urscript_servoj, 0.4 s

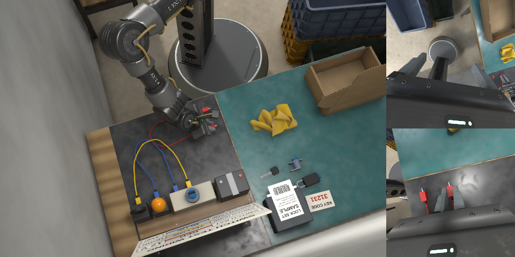R joints 59 118 -115 109 -17 20 -138, 162 -605 27, 37 30 -88, 62 -79 0, 14. L joints 151 -7 -118 104 -36 50 -149, 385 -45 371, 0 0 -100, 0 -100 0, 110. Torso joints 724. Base. Camera 309 -1034 1301, -15 30 -94, 94 34 -4
servoj([1.0312, 2.0536, -2.0129, 1.9051, -0.2972, 0.3540, -2.4078]) # right
rq_move(223) # right
servoj([2.6414, -0.1228, -2.0627, 1.8149, -0.6196, 0.8752, -2.5999]) # left
rq_move(0) # left
set_torso([0.724])
set_base([0.000, 0.000, 0.0000])

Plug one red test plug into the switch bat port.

servoj([1.0878, 2.1266, -1.9904, 1.9089, -0.3121, 0.3165, -2.2253]) # right
rq_move(255) # right
servoj([2.6400, -0.1230, -2.0626, 1.8169, -0.6192, 0.8722, -2.5987]) # left
set_torso([0.725])
set_base([0.000, 0.000, 0.0003])
